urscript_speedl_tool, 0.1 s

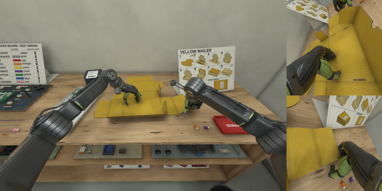R 245 465 439, -9 99 -10, 66 14 73, 30, tips 16 16 107, 16 79 108, 6 44 74, -10 40 66, -21 39 59. L -68 464 512, 0 100 1, -92 0 -39, 52, tips 15 -13 124, 21 -80 125, 4 -80 125, -12 -81 122, -27 -83 109. Base. Head 0 39. Camera 481, 0 63 78, 100 0 0

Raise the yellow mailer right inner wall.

speedl(in_tool([0.049, -0.055, -0.063, 0.00, 0.00, 0.00]), a=5) # right
rq_move(178) # right
set_thumb([0.000, 0.000, 0.000]) # right
set_index([0.000, 0.000, 0.000]) # right
set_middle([0.000, 0.000, 0.000]) # right
set_ring([0.000, 0.000, 0.000]) # right
set_little([0.000, 0.000, 0.000]) # right
speedl(in_tool([0.001, -0.003, 0.000, 0.00, 0.00, 0.00]), a=5) # left
rq_move(112) # left
set_thumb([0.000, 0.000, 0.000]) # left
set_index([0.000, 0.000, 0.000]) # left
set_middle([0.000, 0.000, 0.000]) # left
set_ring([0.000, 0.000, 0.000]) # left
set_little([0.000, 0.000, 0.000]) # left
set_base([0.000, 0.000, 0.00])
set_head([0.00, 0.00])
